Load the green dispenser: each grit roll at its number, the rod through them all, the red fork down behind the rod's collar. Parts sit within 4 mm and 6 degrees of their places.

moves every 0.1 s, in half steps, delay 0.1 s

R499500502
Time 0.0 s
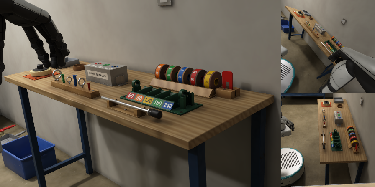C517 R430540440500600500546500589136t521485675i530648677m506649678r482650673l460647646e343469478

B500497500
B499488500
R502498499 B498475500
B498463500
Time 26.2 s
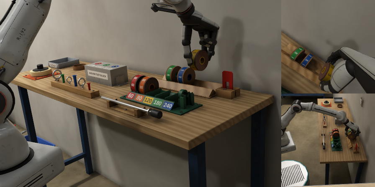C517 R542568562501600500573499568073t521520676i534614678m509614677r486558581l469559573e439484476

R400496480
R398498481499500502500
R399500478
R402506479
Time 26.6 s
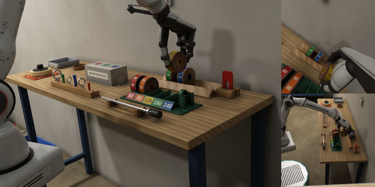C517 R521567558501600501573499568073t521520676i534614678m509614677r485560580l469560572e423475468

R409514481
R433524487
R462528493
R484520496
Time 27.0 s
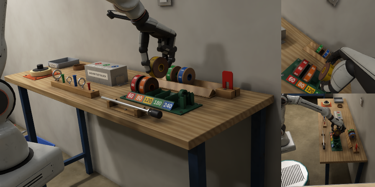C517 R506573555501600500573499568073t521520676i534614678m509614677r485560579l469560572e415472462

R495506497
hold
hold
R500514500
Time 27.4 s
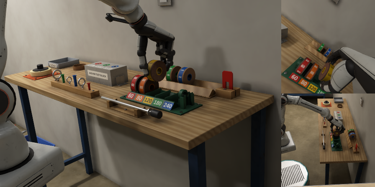C517 R506573555500600500573500568073t521520676i534614678m509614677r485560579l469560572e415472463

R502532499
R500550500
R499556498
R498552499
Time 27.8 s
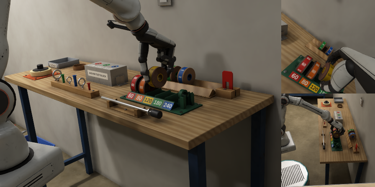C517 R506583555500600499573501568073t521520676i534614678m509614677r485560579l469560572e418473465

R499542498
R499532498
R499524498t501522497i499488499m500489498r500501500
Rt500507500i500496500m500496500
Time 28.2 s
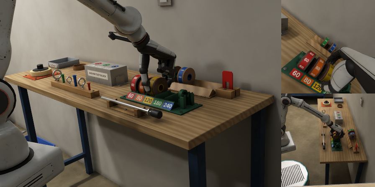C517 R507591555500600500573500568073t521520676i534614678m509614677r485560580l469560572e421474468

R499502498t500499500i500501500m500501500r500499500
Rt500499500i500501500m500501500r500499500
Rt500499500i500502500m500502500
Rt500498500i500502500m500502500
R498498499t500497500i500504500m500504500
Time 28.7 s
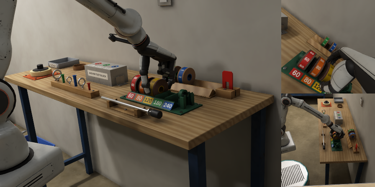C517 R507591555500600500573500568078t521517677i534617678m509617678r486559580l469560572e421474468

Ri500503500m500503500
Rt500498500i500501500m500501500r500500505l501498505
Rr500499505l500498504
Rr500498510l501497508
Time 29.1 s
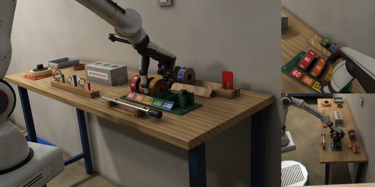C517 R507591555500600500573500568083t521515677i534619678m509619678r486559584l469558576e421474468

Rl500499505
Rr500499506l500501504
Rr500500503l501500502
Rr500500503l501500502
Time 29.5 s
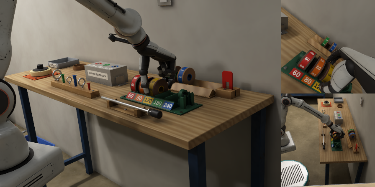C517 R507591555500600500573500568083t521514677i534619678m509619678r486557593l470557582e421474468

R499496498t500497500i500503500m500503500
R499478498t500495500i500504500m500504500l500499502
R501454502
R507432517
R515424537
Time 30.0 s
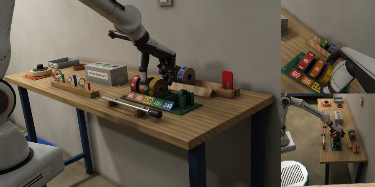C517 R507583556500600500573500568092t521510677i534623678m509623678r486557594l469556584e419474466

R525438561
R532464580
R537488589
R538496593
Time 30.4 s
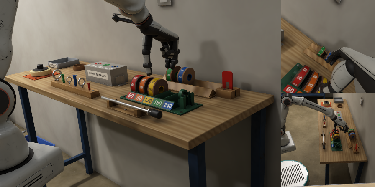C517 R513574570500600499573501568092t521510677i534623678m509623678r486557594l469556584e425478475

R538498593
R538500593
R540504590
R536508585
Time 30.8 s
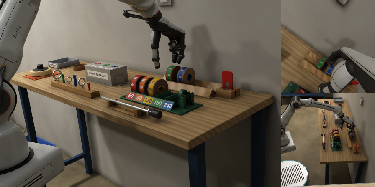C517 R522574593499600498573502568092t521510677i534623678m509623678r486557594l469556584e436490490

R527516563
R515524537
R507516515
hold
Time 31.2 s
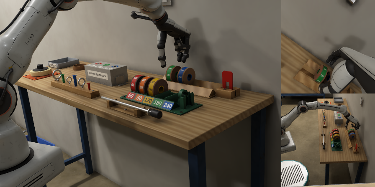C517 R526578603499600499573501568092t521510677i534623678m509623678r486557594l469556584e441499498

hold
hold
R500514500
R501530502502500501500t500503500i500497500m500497500
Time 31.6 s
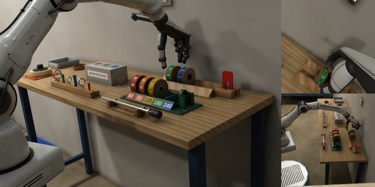C517 R526579603500600500573500568092t521510677i534623678m509623678r486557594l469556584e441498497

R501544502t500504500i500498500m499498500r500500499l501500500
R500544500t501512500i499495500m499495500r500501497l501500498
R500538500t500502500i500499500m500499500r500500499l501500500
R500530500t500498500r500500501l500500501
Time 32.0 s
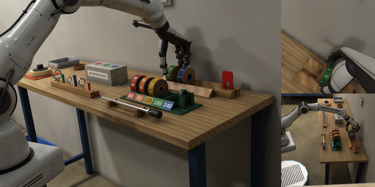C517 R526588603499600500573501568080t522517677i533619678m509619678r486557592l470556583e442501499

R499516498
hold
hold
Rt500502500i500497500m500497500
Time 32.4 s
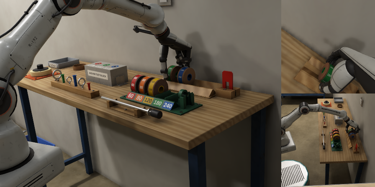C517 R527591603499600501573500568085t521513677i534620678m509620678r486557594l470556584e442501499

R498500499t500508500i500491500m500492500
Rt500502500i500499500m500499500
Rt501511499i499496500m500496499r500500497l501500498
Rt501521497i499491499m500491498r500500496l501500496
